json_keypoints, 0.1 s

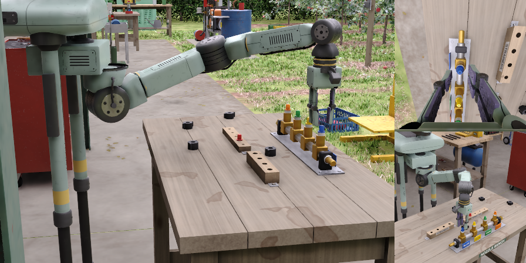R 850 -68 147, 0 0 -100, -98 -18 0, 35. Base. Camera 473 -1619 518, 1 97 -26, 100 -1 -1
{"arm": {"points": [850.4, -68.3, 266.6, 877.4, -63.3, 146.6, 823.6, -73.5, 146.6]}, "base": [0.0, 0.0, 0.000]}

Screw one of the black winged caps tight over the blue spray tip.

{"arm": {"points": [833.6, -53.4, 284.6, 864.7, -39.6, 164.6, 802.8, -67.3, 164.6]}, "base": [-0.2, -0.1, 0.000]}
